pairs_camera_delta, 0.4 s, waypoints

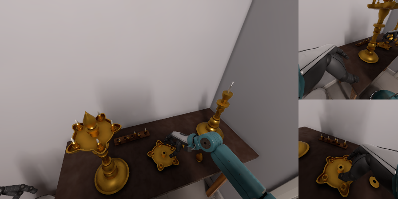R 97 248 633, -48 78 41, -31 -58 75, 37, tips 15 11 124, 15 82 125, 7 44 74. L -392 333 389, 67 57 48, 5 61 -79, 48, tips 15 -4 125, 15 -90 126, 6 -44 74. Base. Head -18 38. Camera 651, 0 -79 -62

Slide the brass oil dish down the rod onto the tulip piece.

R: position x=-8 y=+11 z=+9 rotation rx=+0.2 ry=-0.2 rz=+0.2 grip=-8 thumb thumb_x=+0 thumb_y=+5 thumb_z=+0 index index_x=+0 index_y=-5 index_z=+0 middle middle_x=+0 middle_y=+0 middle_z=+0 | L: position x=+0 y=+0 z=+0 grip=+1 thumb thumb_x=+0 thumb_y=+0 thumb_z=+0 index index_x=+0 index_y=+0 index_z=+0 middle middle_x=+0 middle_y=+0 middle_z=+0 | base forward=+0 left=+0 turn_left=+0.0
